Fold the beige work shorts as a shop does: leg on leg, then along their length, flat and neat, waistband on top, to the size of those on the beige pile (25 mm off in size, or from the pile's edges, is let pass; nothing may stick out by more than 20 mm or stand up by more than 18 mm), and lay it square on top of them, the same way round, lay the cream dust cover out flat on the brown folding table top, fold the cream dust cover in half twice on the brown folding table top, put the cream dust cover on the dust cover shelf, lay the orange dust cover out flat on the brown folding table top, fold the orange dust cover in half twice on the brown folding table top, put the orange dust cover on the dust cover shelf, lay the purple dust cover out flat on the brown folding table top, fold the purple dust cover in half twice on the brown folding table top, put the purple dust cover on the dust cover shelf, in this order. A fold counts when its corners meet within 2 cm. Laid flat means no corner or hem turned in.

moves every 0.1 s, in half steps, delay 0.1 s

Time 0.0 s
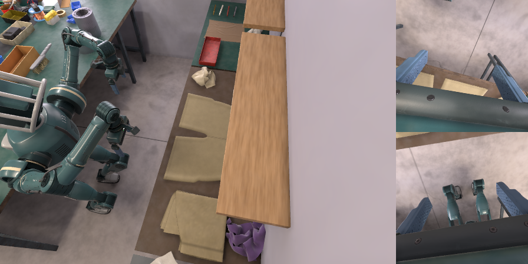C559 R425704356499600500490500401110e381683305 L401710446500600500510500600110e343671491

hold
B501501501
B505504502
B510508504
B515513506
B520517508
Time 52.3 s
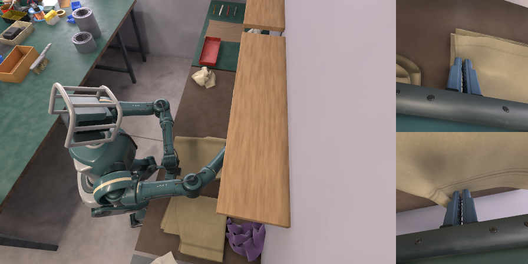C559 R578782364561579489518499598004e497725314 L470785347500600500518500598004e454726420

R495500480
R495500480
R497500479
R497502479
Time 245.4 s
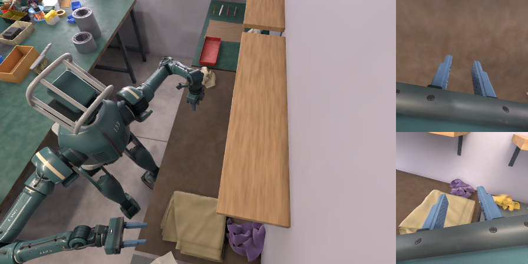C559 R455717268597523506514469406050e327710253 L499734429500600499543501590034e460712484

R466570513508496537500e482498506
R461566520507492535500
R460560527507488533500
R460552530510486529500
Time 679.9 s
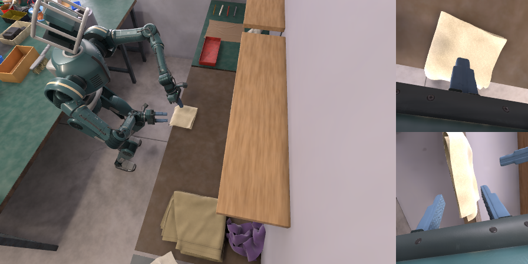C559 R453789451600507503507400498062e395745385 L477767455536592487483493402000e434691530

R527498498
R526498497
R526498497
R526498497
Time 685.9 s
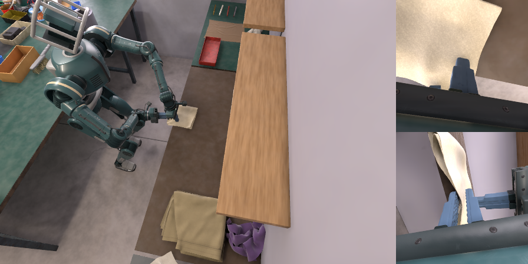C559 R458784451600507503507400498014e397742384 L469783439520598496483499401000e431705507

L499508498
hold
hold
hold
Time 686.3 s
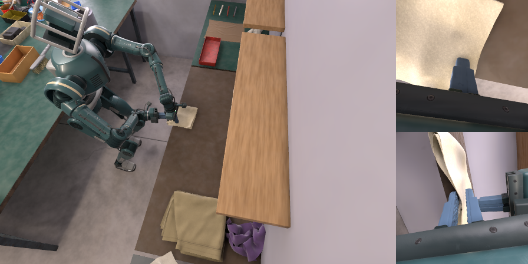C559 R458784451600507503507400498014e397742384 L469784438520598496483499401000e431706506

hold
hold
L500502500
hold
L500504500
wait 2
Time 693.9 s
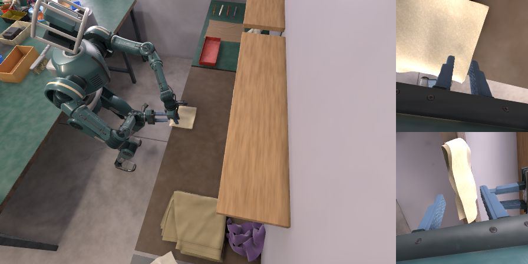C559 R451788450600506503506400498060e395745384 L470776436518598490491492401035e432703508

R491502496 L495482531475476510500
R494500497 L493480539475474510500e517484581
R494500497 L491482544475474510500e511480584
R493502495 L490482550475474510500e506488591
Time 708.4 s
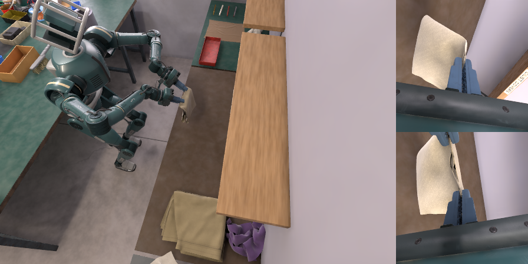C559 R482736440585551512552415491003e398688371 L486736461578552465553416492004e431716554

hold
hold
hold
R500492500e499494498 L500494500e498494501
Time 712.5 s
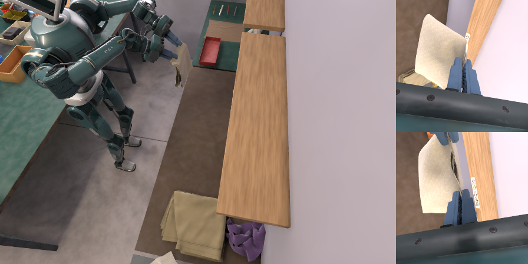C559 R478658441584553512554417490003e389628372 L481657462576554464555417490004e432654551

R494454501e491476508 L497454502500500500500
R497468502e491480505 L498470501
L498484501
R500496500
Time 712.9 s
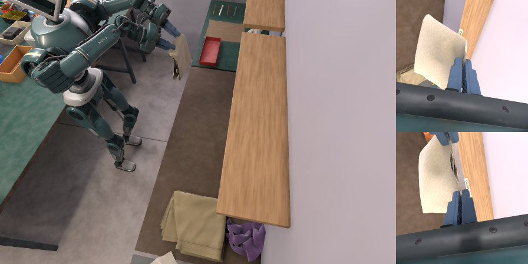C559 R477648441584554512555417490003e388624373 L480648462576554464555417490004e432650550

hold
hold
hold
B502502500
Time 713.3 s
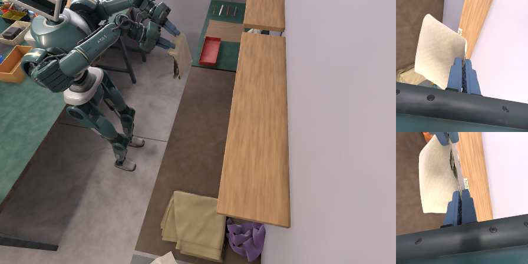C559 R477648441584554512555417490003e388624373 L480648462576554464555417490004e432650550

B510506500
B521512500
B531518500
B540523500
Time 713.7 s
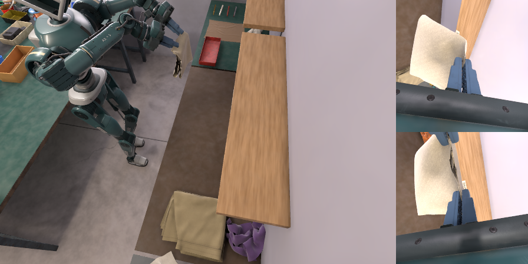C559 R485648444584553512554417489003e396624376 L489648465576554464555417490004e441650553

B547527499
R502500499 B552530499
B554532500
B555532500
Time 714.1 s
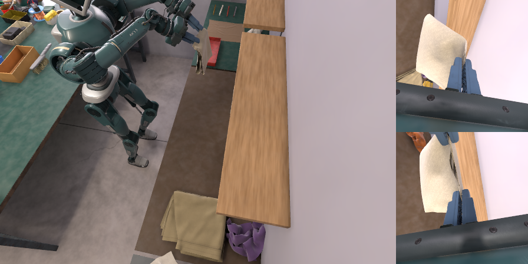C559 R509648453584554512555417489003e420624385 L513648474576554464555417490004e464650562

B553531500
B549528499
B543525499
L497498499500500500500 B535521500
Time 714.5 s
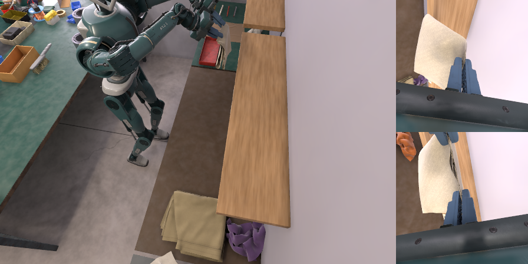C559 R533649462584554511555417489003e443624394 L537648483576554464555417490004e488650571

B525515500
B515509500
hold
hold
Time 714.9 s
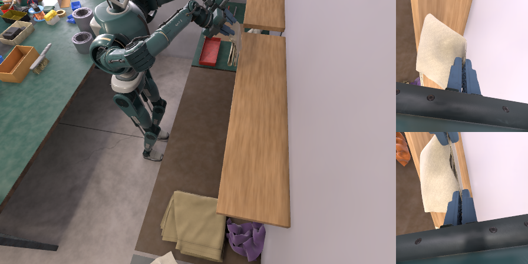C559 R541649465584554511555417489003e452624397 L545648486575554463555417490004e496650574

hold
hold
hold
hold
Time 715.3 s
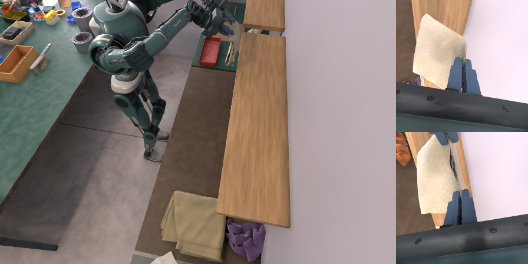C559 R541648465584554511555417489003e451624397 L544648486576554463555417490004e496650574

hold
hold
hold
hold
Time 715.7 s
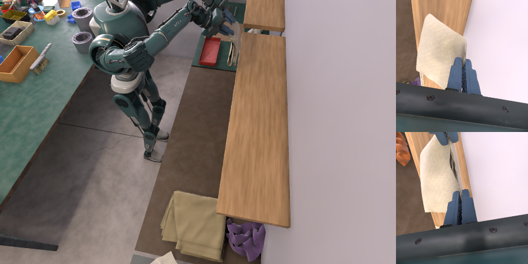C559 R541648465584554511555417489003e451624397 L544648486576554463555417490004e496650574

L500500500
hold
hold
hold
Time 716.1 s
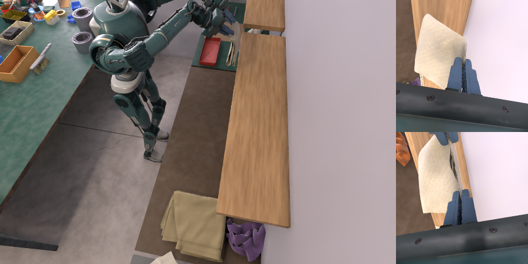C559 R541648465584554511555417489003e451624397 L544648486576554463555417490004e496650574

hold
hold
hold
hold
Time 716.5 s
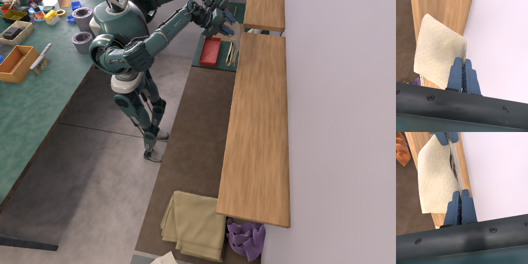C559 R541648465584554511555417489003e451624397 L544648486576554463555417490004e496650574

hold
hold
hold
hold
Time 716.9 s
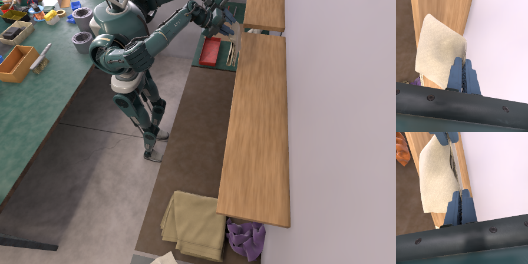C559 R541648465584554511555417489003e451624397 L544648486576554463555417490004e496650574

R511500498 L509500499
R521500497 L521500497
R535502496 L536502495
R543502494 L544504493
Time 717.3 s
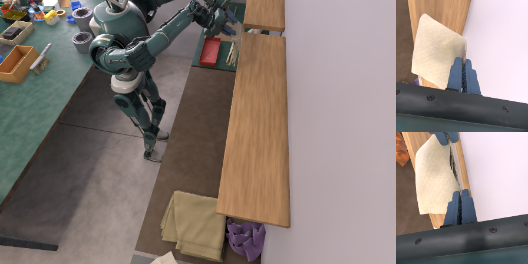C559 R545648464584554511555417489003e453625398 L549648485576555464555417490004e497651572

R547502494499500498500 L549504493
R547502494 L546502492
R547502494 L544502493501500497500
R547502494 L546504492
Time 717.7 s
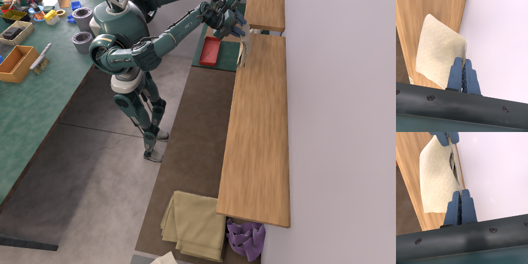C559 R555649463584553511554417490003e458628402 L559649484576554464555417490004e497651569

R547502494e519506521 L548504491499498498500
R547502494499500498500e517506522 L547504494
R547502494e520510523 L546504492
R547506494e523516524 L546504492
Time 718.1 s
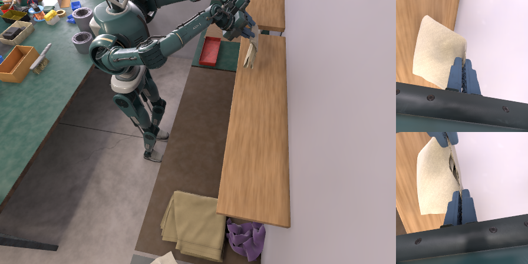C559 R566650462584553511554416490003e463630407 L570650482576554464554417491004e498652563

R549504493e521516525 L548504491
R548506491501500497500e521516525 L546504492499500498500
R548504491 L546504492
R545506490499500498500 L546506492501500497500
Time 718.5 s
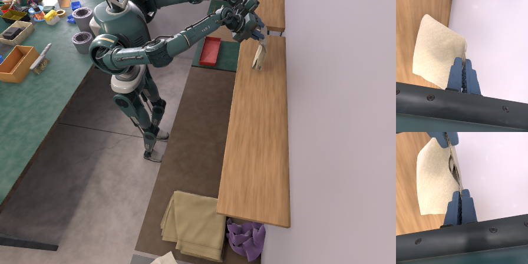C559 R577651460585552511553416490003e468633413 L580651480577553464554416491004e499652557

R546506492 L548506491
R546510492 L545508490499500498500
R540518493499500498500 L539516491
R529526495 L529528495499500498500
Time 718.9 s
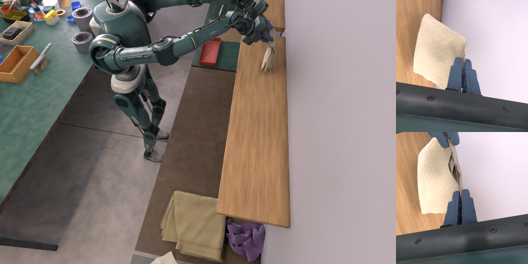C559 R586654458585552511553416491003e473638421 L590653478577552464553416491004e498652549

R511532498500500496500 L509534499500500496500
R491534501 L490536503
R472530504500500496500e482492462 L473530506498500497500
R460522507500500496500 L462522506498500497500
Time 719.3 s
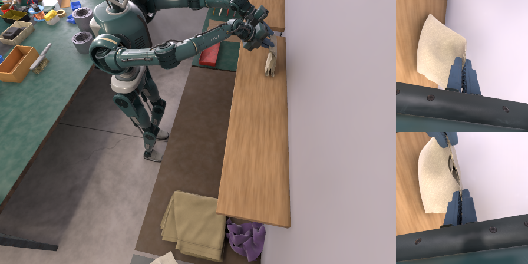C559 R585661459586549511550414491003e472640417 L589661479579550464551414491004e499657553

R456520507499500494500 L458522508499500494500e501518550
R458522508498500492500 L458524508499500491500
R463528508498500492500 L462526506499500491500
R466528508499500491500 L464528505498500492500
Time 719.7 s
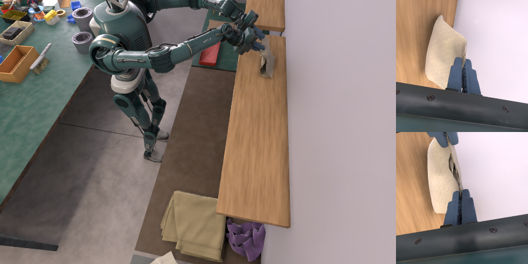C559 R576665460589544510545411492003e468639409 L580666480582545463545411492004e499662563

R466530508499500491500 L464528505498500492500
R466528506498500492500 L465528507499500491500
R468526505498500492500 L469526506500500493500
R473522506499500494500 L473522506499500494500
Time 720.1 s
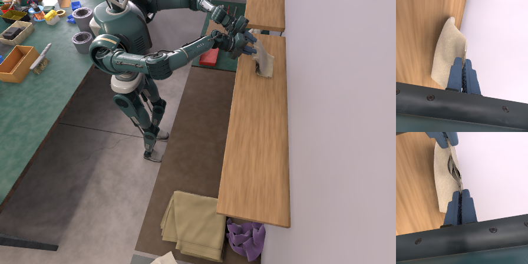C559 R568672461592538510538408493003e465642403 L571672482584539463539408493004e498667570

R480518505500500496500 L481518504
R486512504 L488512503498500497500
R493506500 L494506501
hold
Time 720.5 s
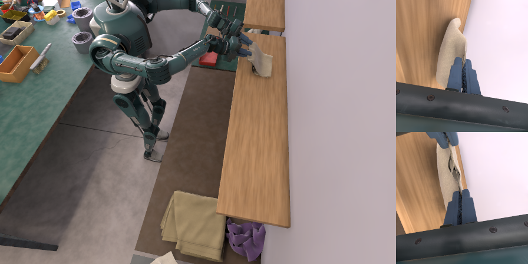C559 R565674462593536510537407493003e465644401 L569674482585536463537407494004e497670572

L500500500
hold
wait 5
R497504502501500497500 L496504500502500499500
R492510502500500496500 L491508501501500497500
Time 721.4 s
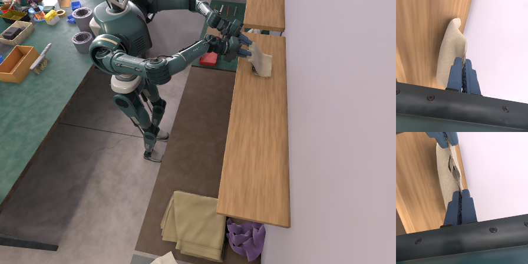C559 R565675462593536510536407493003e465645401 L569675482585537463537407494004e497670572

R488516503499500494500e498510492 L487514501499500494500
R485520502498500492500e498512492 L485520502499500494500
R483522503498500492500 L483522503499500494500
R481520504499500494500 L481520504499500491500
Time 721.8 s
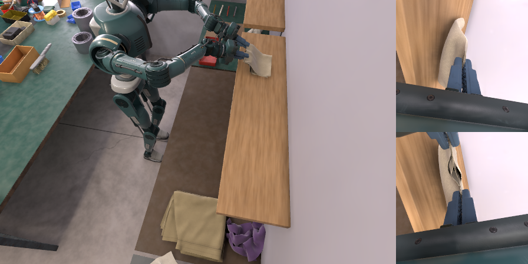C559 R562679463595531510531405494003e464648399 L565678482587532463533406494004e497674574

R481520504499500494500 L480520502499500491500
R482520506499498491500 L481520504498500492500
R481520504498500489500 L481518504498500492500
R480518505497500490500 L481518504498500492500
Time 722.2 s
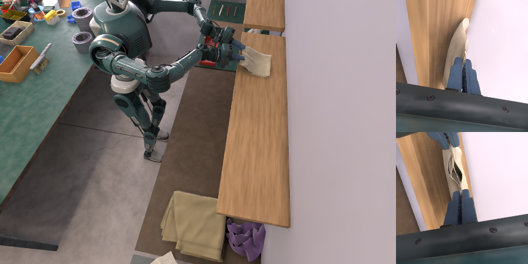C559 R558683463596525510526403495003e464653397 L561683483589526462526404495004e495679576

R480518505498500492500 L480518502499500491500
R479518503499500491500 L479518503499500491500
R479518503499500491500 L480516505499500491500
R480518505499500491500 L480518505498500492500e493514511
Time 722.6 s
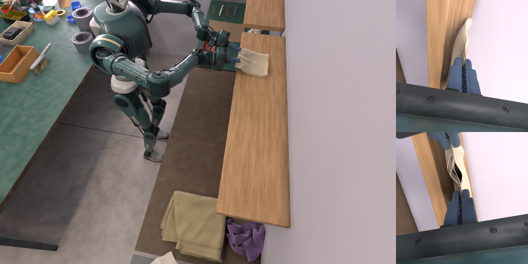C559 R553687464598519509519402496003e464658395 L557686484590520462520402496004e494683578

R480516505497500490500 L480516505498500492500
R477516504497500490500 L477514504499500491500
R479512503498500492500 L479512503499500491500
R483512503500500493500 L481510504498500492500
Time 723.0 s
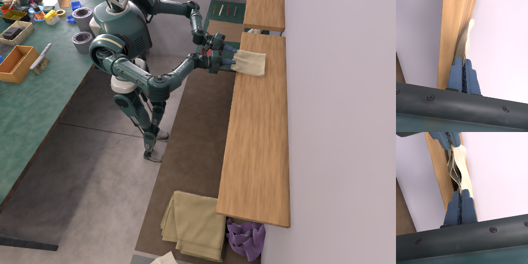C559 R548690465599512509513401498003e463662394 L552689485591514462514401497004e492687580

R486508504499500494500 L486508504499500494500
R489506502500500496500 L492506502500500496500
L496504500
hold
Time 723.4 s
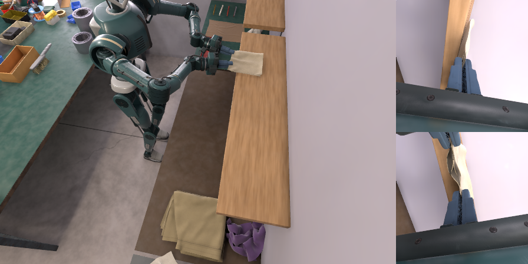C559 R546691465599509509509400497003e463664394 L550691485592511462510401497004e491689581

L500500500
hold
R500500500500500500540
R500500500500500500540
R498502501498500501540
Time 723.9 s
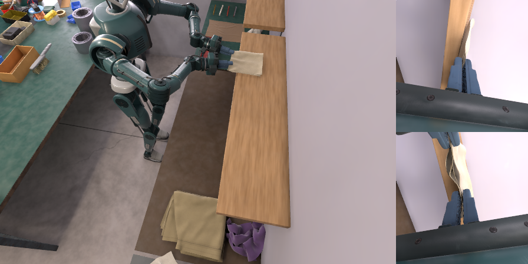C559 R546691465599509509509400497016e463664394 L550691485592511462510401497004e491689581

R498504501498500501540
hold
R499504498
R499504498
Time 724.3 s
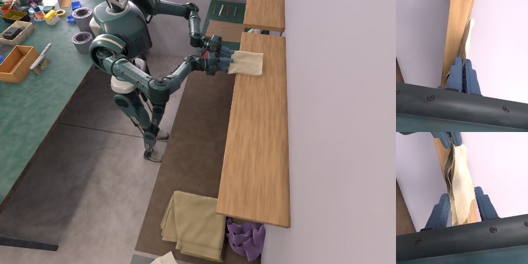C559 R546692465599509509510400498052e463664394 L550691485592511462510401497004e491689581

hold
R498502501
hold
hold
hold
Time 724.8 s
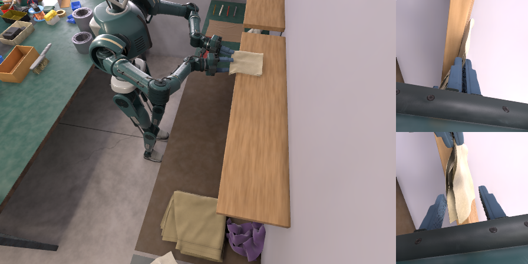C559 R546693465599509509510400498056e463665394 L550691485592511462510401497004e491689581

R493500500e500494500
R486500499e498492497
R476500498
R470500496501502502500
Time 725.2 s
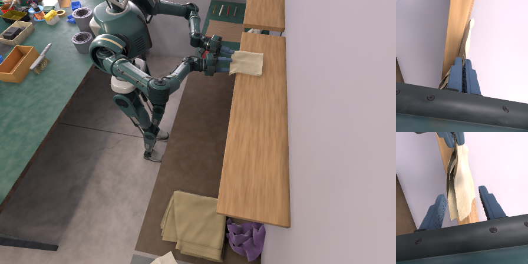C559 R543693465599510509510400498056e462664393 L550691485592511462510401497004e491689581

R470500496
R474500499
R481500499
R487500498
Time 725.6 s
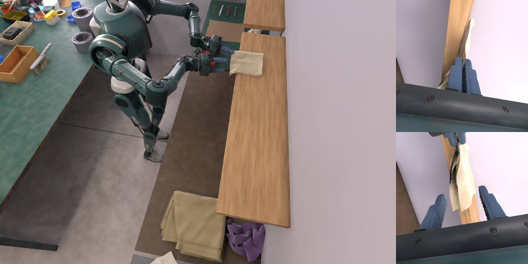C559 R537693465599510509511401498056e461664391 L550691485592511462510401497004e491689581

hold
hold
R500502500
hold
R500500500500500500495
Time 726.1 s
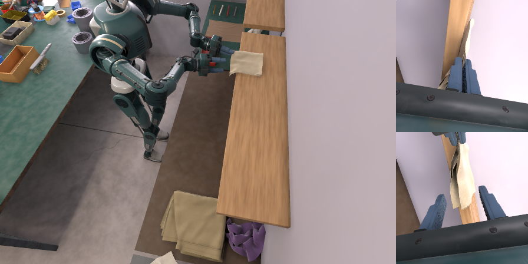C559 R536693464599510508511401498056e460665391 L550691485592511462510401497004e491689581

R501494497500500504500
R501490495503500510495
R500484493505500516500
R501480490503500521495
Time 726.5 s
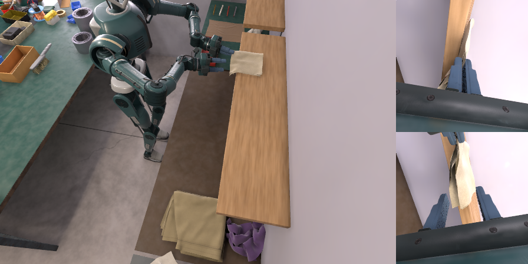C559 R536691464598515508515401496045e459662390 L550691485592511462510401497004e491689581

R501476490503498521500e487454494
R501478490505498520495
R501480490505500520500
R500480493504500519495
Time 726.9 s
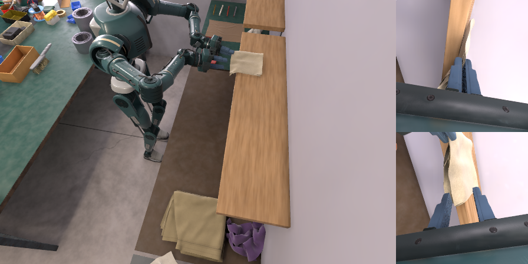C559 R537687461595530510531405494035e456653388 L550691485592511462510401497004e491689581

R500486496501500513500
R501490497501500509495
R499494498
R499498498501500502495
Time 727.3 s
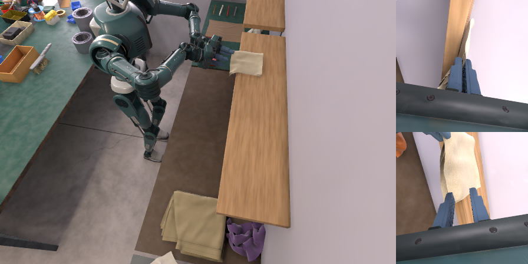C559 R537684460592539510539408493025e455649387 L550691485592511462510401497004e491689581

hold
R500500500500500500495
hold
R500500500500500500495
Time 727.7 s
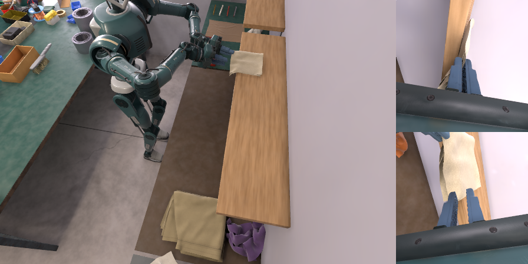C559 R536684460591539510540409492015e455649387 L550691485592511462510401497004e491689581

hold
R500500500500500500497
hold
R500502500499500498536
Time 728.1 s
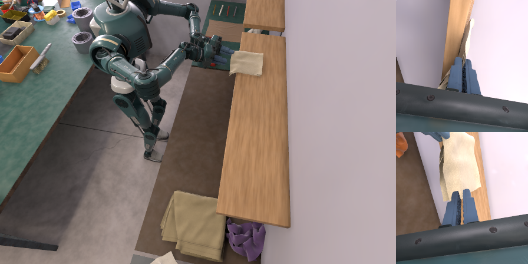C559 R536684460591539510540409492004e455649387 L550691485592511462510401497004e491689581

R501506502499502494500
R502510503497504490500
R505512504495504484500
R505514504494506478500
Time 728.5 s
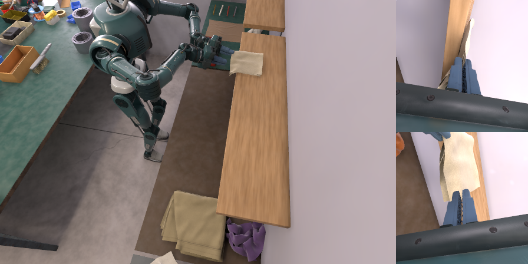C559 R537685461594534508534406493004e457652388 L550691485592511462510401497004e491689581

R503516505495506475500
R503514505494506473500
R505512504492508474500
R506512506493508476500e523530524
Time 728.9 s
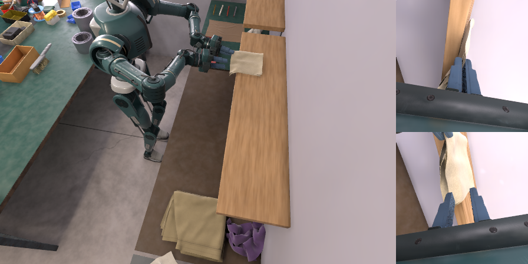C559 R538688462599516503516401496036e461660392 L550691485592511462510401497004e491689581

R509514504495508475500e524528525
R511514503497508474500
R512514505496506477500
R512512505496506481500
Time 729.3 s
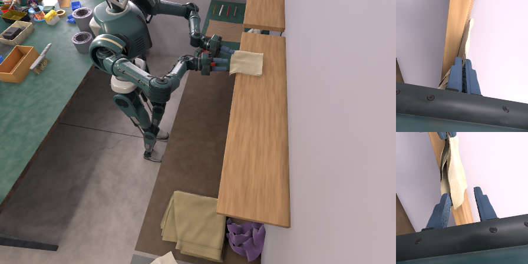C559 R540691463600497496497400499040e465667397 L550691485592511462510401497004e491689581

R510506501496506486500
R507502500498504489500
R504500500
R502502499
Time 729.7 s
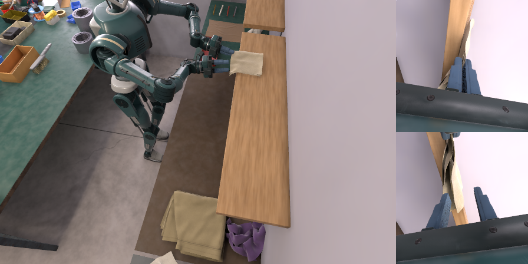C559 R542692463599487493487401501040e467670400 L550691485592511462510401497004e491689581

hold
hold
R503500498
R508498498
R512496497
